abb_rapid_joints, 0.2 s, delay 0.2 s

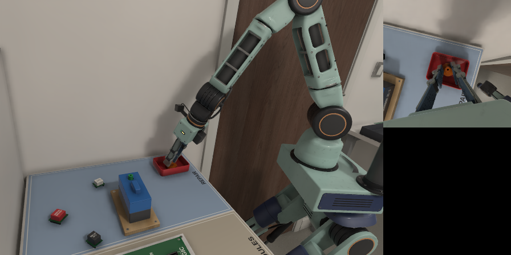R joints 18 23 18 128 114 -22 95, 495 -77 38, 33 -24 -91, -60 -80 0, 25. Torso joints 285. Camera 539 701 504, -12 -91 -40, -99 8 11
MoveAbsJ [17.8,23.4,18.3,127.6,113.8,-22.2,95.3], vmax, fine, tool0;
g_MoveTo 25.2;
Set_torso [284.8];

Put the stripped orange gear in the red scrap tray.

MoveAbsJ [18.5,22.7,19.1,127.7,115.2,-22.5,93.6], vmax, fine, tool0;
g_MoveTo 28.9;
